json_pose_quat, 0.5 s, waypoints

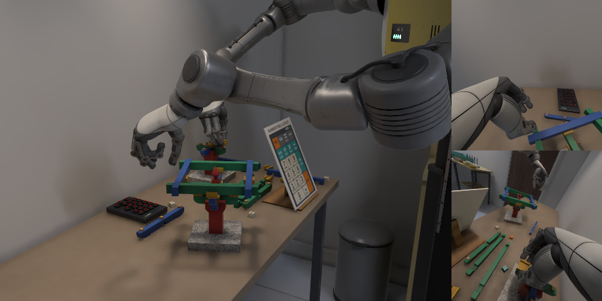R 428 -471 923, -18 16 -97, 68 73 -1, 19, tips 15 31 134, 26 68 135, 7 67 135, -11 47 60. L 674 -69 1007, -14 -36 -92, -96 29 4, 25, tips 15 -30 134, 26 -71 136, 7 -72 136, -11 -43 71. Base. Camera 797 794 1288, -28 -92 -29, -96 29 0
{"right": {"position": [0.428, -0.471, 0.923], "rotation": [0.113, -0.366, -0.923, -0.041], "gripper": 0.019, "thumb": [0.015, 0.031, 0.134], "index": [0.026, 0.068, 0.135], "middle": [0.007, 0.067, 0.135], "ring": [-0.011, 0.047, 0.060]}, "left": {"position": [0.674, -0.069, 1.007], "rotation": [0.167, 0.586, -0.786, 0.102], "gripper": 0.025, "thumb": [0.015, -0.030, 0.134], "index": [0.026, -0.071, 0.136], "middle": [0.007, -0.072, 0.136], "ring": [-0.011, -0.043, 0.071]}, "base": [0.000, 0.000, 0.000]}

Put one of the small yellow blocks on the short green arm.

{"right": {"position": [0.426, -0.471, 0.916], "rotation": [0.113, -0.370, -0.921, -0.042], "gripper": 0.004, "thumb": [0.016, 0.044, 0.130], "index": [0.024, 0.061, 0.133], "middle": [0.007, 0.060, 0.132], "ring": [-0.011, 0.046, 0.061]}, "left": {"position": [0.675, -0.069, 1.007], "middle": [0.007, -0.072, 0.135]}}
